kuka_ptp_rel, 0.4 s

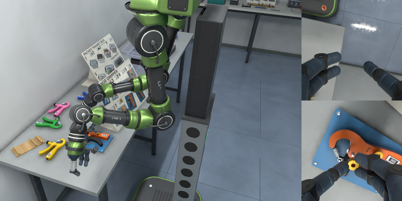R joints -44 8 83 -8 -53 -167, 448 117 82, -2 -1 -100, -83 -56 2, 8, tips 0 -13 145, 12 13 146, -12 11 147. L joints 39 -17 128 -32 -88 -128, 276 451 197, 0 -2 -100, -11 99 -2, 33, tips 0 26 146, 12 -24 146, -12 -24 146. Torso joints 811. Base. Camera -203 1043 1035, 25 -78 -57, -95 -32 3

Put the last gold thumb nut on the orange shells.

R: PTP_REL {A1 -0.02, A2 0.36, A3 -1.47, A4 0.01, A5 0.68, A6 -0.02}
R: GRIP(0.0)
L: GRIP(32.5)
